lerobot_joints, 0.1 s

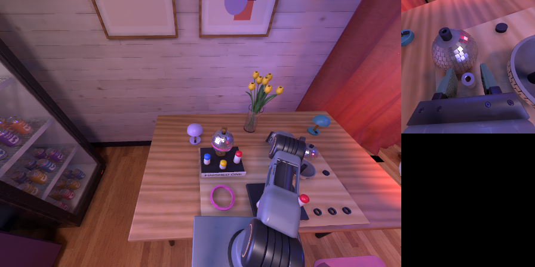R joints 25 77 59 -79 57 -53, 562 -402 43, -10 -86 -49, -99 12 1, 48. Torso joints 498. Base. Camera 20 168 776, 68 1 -73, 2 -100 0
{"j1.pos": 24.7, "j2.pos": 76.6, "j3.pos": 58.7, "j4.pos": -79.1, "j5.pos": 57.4, "j6.pos": -53.1, "grip.pos": 51, "t1.pos": 498.2, "forward.pos": 0.0, "left.pos": 0.0, "turn_left.pos": 0.0}

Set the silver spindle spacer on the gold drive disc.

{"j1.pos": 24.7, "j2.pos": 76.7, "j3.pos": 58.6, "j4.pos": -79.1, "j5.pos": 57.4, "j6.pos": -53.1, "grip.pos": 10, "t1.pos": 498.2, "forward.pos": 0.1, "left.pos": 0.0, "turn_left.pos": 0.0}
